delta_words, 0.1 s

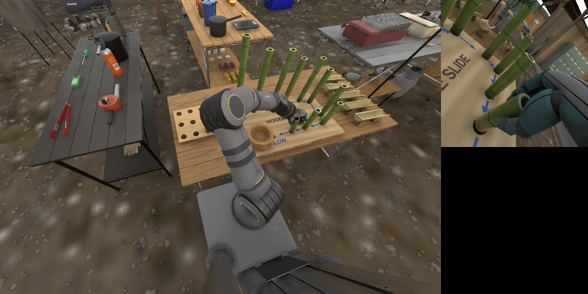R 362 547 472, 26 96 7, 96 -26 6, 21, tips 13 22 104, 17 56 105, 3 55 106. Base. Head -17 59. Camera 653, 0 86 52, 100 0 0

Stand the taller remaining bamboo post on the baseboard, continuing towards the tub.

R down 2 tipnear 1 tipleft 5 close 15t500516495i500490497m500493498 B500500500 E501500
